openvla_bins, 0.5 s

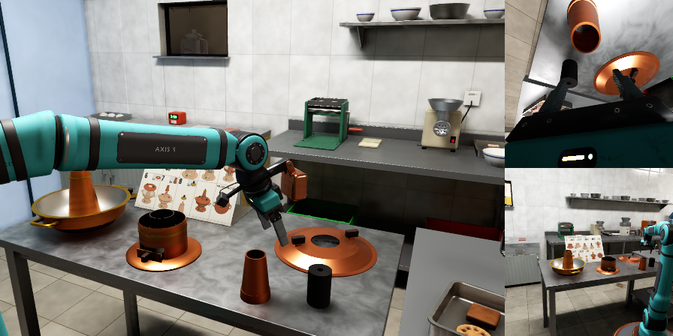R 53 153 947, 32 85 41, -40 -28 88, 84. Camera 591, 0 -96 -29

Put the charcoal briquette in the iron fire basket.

179 159 111 129 123 128 195
